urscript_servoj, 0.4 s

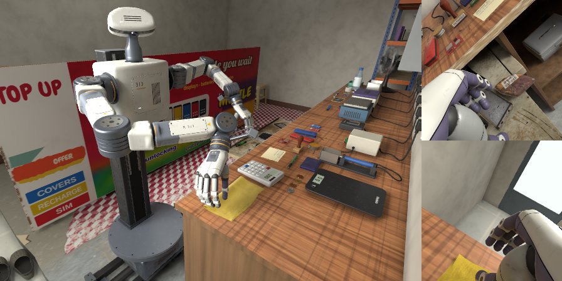R joints 80 21 -83 78 35 -115 132, 668 -192 187, 31 -14 -94, 13 -97 18, 37, tips 15 21 125, 21 72 125, 4 73 125, -13 73 121, -28 76 109. L joints 79 108 -96 133 67 -41 27, 369 400 130, -2 -3 -100, -99 14 1, 56, tips 15 -17 124, 21 -103 125, 5 -75 125, -12 -77 122, -28 -79 109. Torso joints 646. Base. Camera 974 -635 622, -56 71 -43, 78 62 2
servoj([1.4035, 0.3586, -1.4570, 1.3684, 0.6093, -2.0058, 2.3120]) # right
rq_move(157) # right
set_thumb([0.015, 0.021, 0.125]) # right
set_index([0.021, 0.072, 0.125]) # right
set_middle([0.004, 0.073, 0.125]) # right
set_ring([-0.013, 0.073, 0.121]) # right
set_little([-0.028, 0.076, 0.109]) # right
servoj([1.3727, 1.8790, -1.6799, 2.3225, 1.1615, -0.7146, 0.4632]) # left
rq_move(105) # left
set_thumb([0.015, -0.017, 0.124]) # left
set_index([0.021, -0.103, 0.125]) # left
set_middle([0.005, -0.075, 0.125]) # left
set_ring([-0.012, -0.077, 0.122]) # left
set_little([-0.028, -0.079, 0.109]) # left
set_torso([0.646])
set_base([0.000, 0.000, 0.0000])

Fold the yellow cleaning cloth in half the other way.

servoj([1.4558, 0.3057, -1.6240, 1.2767, 0.7482, -1.9873, 2.4986]) # right
set_thumb([0.015, 0.020, 0.124]) # right
set_middle([0.004, 0.072, 0.125]) # right
servoj([1.3084, 1.9897, -1.7473, 2.1482, 1.4106, -0.5231, 0.0323]) # left
rq_move(141) # left
set_thumb([0.015, -0.022, 0.125]) # left
set_index([0.021, -0.085, 0.126]) # left
set_middle([0.004, -0.071, 0.126]) # left
set_ring([-0.012, -0.076, 0.122]) # left
set_little([-0.028, -0.078, 0.109]) # left
set_base([0.000, 0.000, -0.0001])
